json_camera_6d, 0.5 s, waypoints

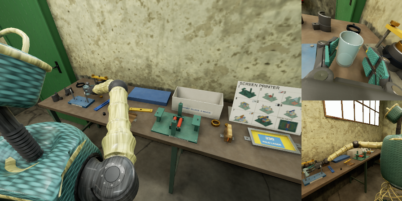R -626 -116 1417, -63 -10 77, 73 -42 54, 72. Base. Camera 762, -4 -82 -57
{"arm": {"position": [-0.626, -0.116, 1.417], "rotation": [-0.266, -0.902, -0.340, 0.729, -0.419, 0.541], "gripper": 0.072}, "base": [0.000, 0.000, 0.000]}

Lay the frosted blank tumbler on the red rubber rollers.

{"arm": {"position": [-0.649, -0.117, 1.432], "rotation": [-0.260, -0.905, -0.336, 0.730, -0.412, 0.546], "gripper": 0.072}, "base": [0.000, 0.000, 0.000]}
